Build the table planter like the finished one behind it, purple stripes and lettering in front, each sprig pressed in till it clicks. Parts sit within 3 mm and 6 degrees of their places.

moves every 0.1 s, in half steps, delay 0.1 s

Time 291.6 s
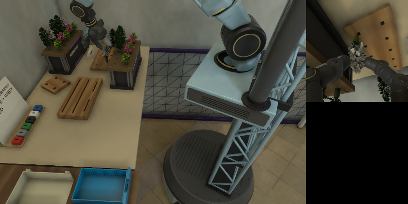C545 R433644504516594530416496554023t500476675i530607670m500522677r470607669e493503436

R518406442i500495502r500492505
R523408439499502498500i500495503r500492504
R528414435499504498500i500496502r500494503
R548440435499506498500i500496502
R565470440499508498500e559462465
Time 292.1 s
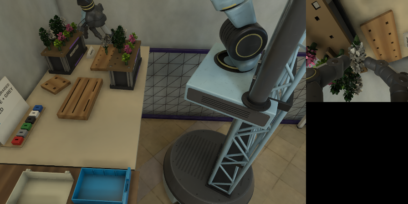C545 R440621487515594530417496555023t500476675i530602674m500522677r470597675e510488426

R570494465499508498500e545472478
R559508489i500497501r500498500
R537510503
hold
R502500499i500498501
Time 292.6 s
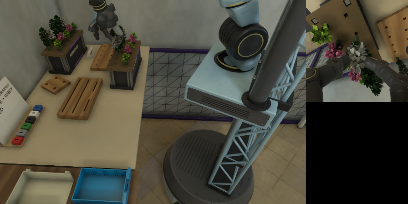C545 R454620481517594529419497559023t500475675i530596676m500522677r470594676e521481422

hold
Rt500510496i500498501m500483494r500500501
Rt500505498i500498501m500490497
R497502499502500499500i500499500
R495504493504500498500t500507498
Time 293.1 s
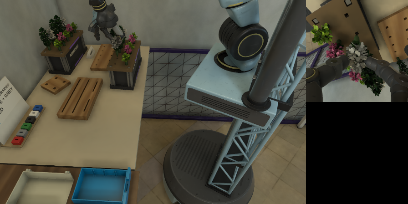C545 R454620481518594529419497559027t500473675i530594677m500524678r470594677e521481422

R494508492505500496500
R499508498
R502510505
R505508507
R502508504
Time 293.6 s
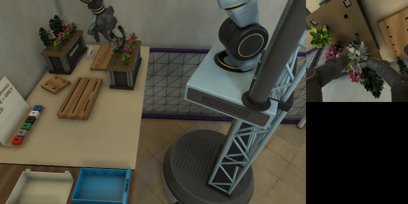C545 R454622481520593531419497559030t500472676i530594676m500526678r470594677e519482421

R500508500
R500506500
hold
R500500500
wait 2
R500506500
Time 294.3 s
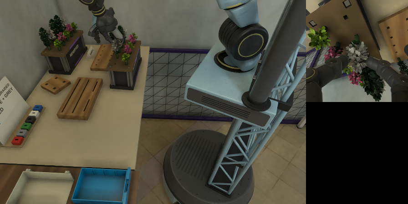C545 R453624481519593531419497559030t500472676i530594676m500526678r470594677e518483421

R500512500
R500518500
R502520499
R502516499i500501500m500485496r500501499
R500512500t500510497m500483495
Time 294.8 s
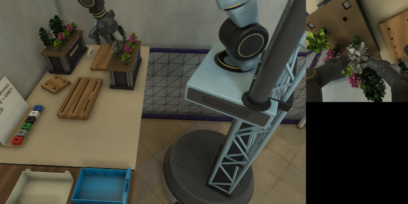C545 R454626481519593531419497559030t500473675i530594676m500526678r470594677e516484421

R500502500t500512497m500480494
R500492500t500514496m500477493
R500492500t500516495m500475491
Rt500514495i500499500m500478492
Rt500513496m500480493r500499500
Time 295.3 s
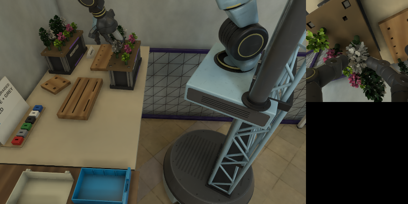C545 R454626481519593531419497559030t500473676i530595676m500526678r470595676e517484421

Rt500514495m500478492
Rt500511496m500482494
R500500500t500504499m500494498r500501500
R500502500t500499500m500501500
R500502500
Rt500499500
Rt500499500m500501500
Rt500497500m500502500
Rt500495500m500504500
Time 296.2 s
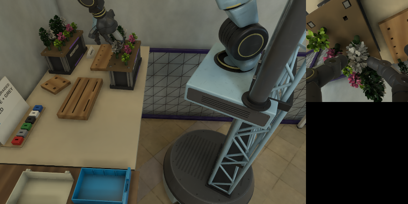C545 R453626481519593531419497559035t500470676i530594676m500528678r470595676e516484421

R502482499t500496500
R502460499t500498500i500514493r500514492
R500438500i500520489r500520489
R499424503i500520488r500520488
R497410512500494500500i500516489r500517488
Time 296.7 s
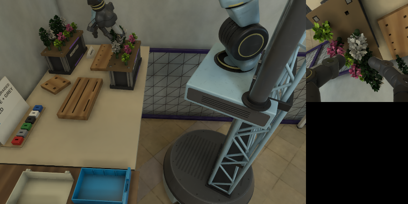C545 R453616481519593531419497559042t500466676i530608669m500532678r470610668e521481421

R496404526500484500500i500512491r500511491
R492430556500468500500i500509493r500508494
R485468585500452500500
R481508600500444500500
R481532600500444500500i500501499
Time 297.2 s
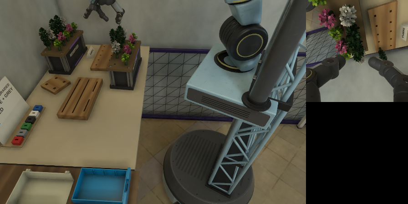C545 R451600495510593535406497534042t500466676i530624658m500532678r470624657e533475426

R483544595500444500500
R483548591500446500500
R486546587501450502500r500500499
R487542580499454503500e482516554
R488538576499456503500r500501499e480518548
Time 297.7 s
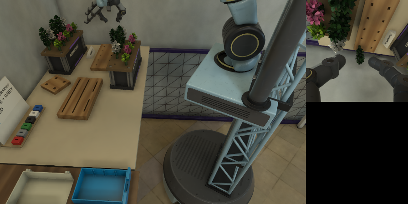C545 R446611519493594535401498486042t500466676i530625657m500532678r470623658e528478439

R487538574501458502500e478522549
R487538574501458502500e479524555
R487538574499458503500e482524563
R487538574499460503500e485526570
R487538574501460502500e490530577
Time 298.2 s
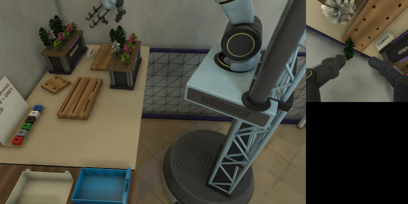C545 R442621538480594529414497449042t500466676i530625657m500532678r470625657e522484454

R487540574500458500500e493534582
R487542574498458501500e492540585
R486542572499460503500e494542586
R489542559501466502500e504540583
R493534544501474502500e511532569
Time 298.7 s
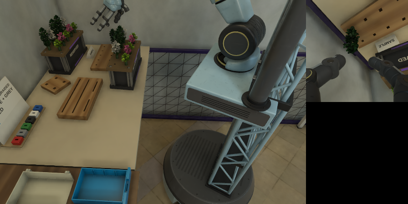C545 R439631558472594519438498421042t500466676i530625657m500532678r470625657e519493475

R497520523
hold
hold
R499500498500500500500
hold
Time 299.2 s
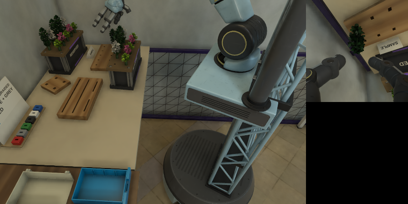C545 R438635562470594517445497417042t500466676i530625657m500532678r470625657e521498484

R500504500
R496518502500498500500
R495534504
R495544504
R498544501t500502500m500497500
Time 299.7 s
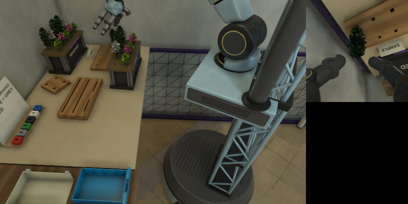C545 R437640562470594516446497416042t500466676i530625657m500532678r470625657e519500486

R500538500t500505500m500494500
R500532500498500501500t500505500
R500518500t500505500m500494500
Rt500502500m500498500
Rt500506498i500497502m500489496r500497503
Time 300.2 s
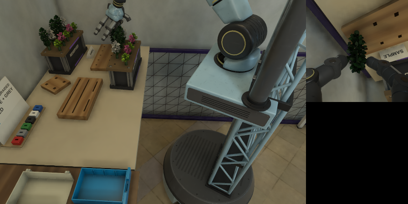C545 R437648562470594516446496416033t500471676i530625657m500527679r470625657e517505490

Rt500512496i500493506m500479493r500493506
Rt500517494i500493506m500473489r500493506
Ri500492506m500475490r500492506
R500494500t500518494i500492506m500475490r500492506
R500474500i500492506m500477491r500492506
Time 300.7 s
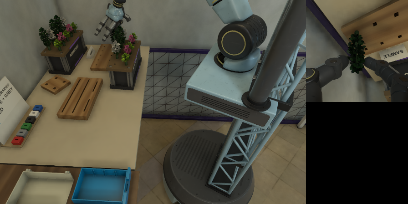C545 R437648562470594516446496416026t500473675i530616664m500522677r470617664e517505490

R501448497i500492505r500492505
R501422487i500492505r500492505
R499408474i500492505r500492505
R499410448499504498500i500492505r500492505e517446429
R500422426499506498500i500493504r500492504e515446415
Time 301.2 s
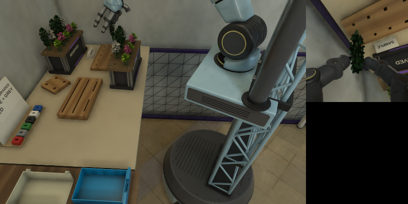C545 R437630559469594516446496416023t500475675i530604672m500521677r470605672e522497484

R497442405502508499500
R501462394502508499500
R502476390499508498500i500498501r500496501
R500484386499508498500
R498486387499510498500
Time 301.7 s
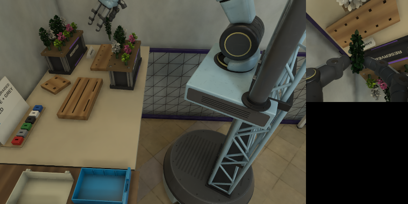C545 R437618532471594518440497420023t500475675i530598675m500521677r470596676e526484461

R498484387499510498500
R500484386499508498500
R501484388500508500500e530476449
R504484391500508500500e535478460
R508486394499508498500e536480462
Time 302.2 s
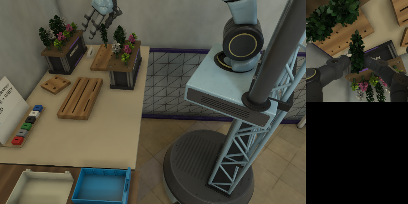C545 R437614502472594521433497426023t500475675i530597676m500521677r470594676e532477443

R518490392497508499500
R530492395497506499500
R551496403500506500500
R563500415
R561504436
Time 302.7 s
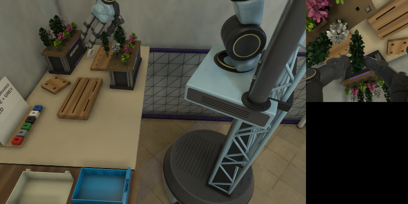C545 R445612475473594523429497430023t500475675i530597676m500521677r470594676e543471431

R552506459
R529506483
hold
R500500500
hold
